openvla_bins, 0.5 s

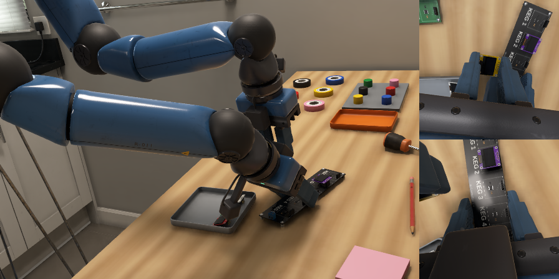R 153 95 805, 57 45 69, 70 17 -69, 49. L 125 22 834, 26 82 52, 80 12 -59, 26. Camera 433, -14 -91 -38

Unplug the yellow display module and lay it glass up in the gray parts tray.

128 128 128 128 128 128 106 45 156 130 124 101 116 50
